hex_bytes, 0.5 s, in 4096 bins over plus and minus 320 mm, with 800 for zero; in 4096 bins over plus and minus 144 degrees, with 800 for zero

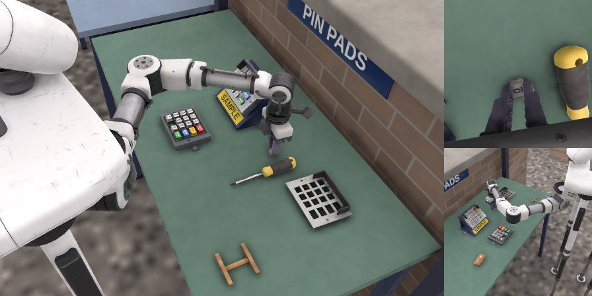R 162 889 827, 1 100 -1, 31 -1 -95, 15. Base. Camera 913, 1 73 68, 100 -1 0

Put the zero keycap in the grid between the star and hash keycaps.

7357757047FF7FF885E8C800800800
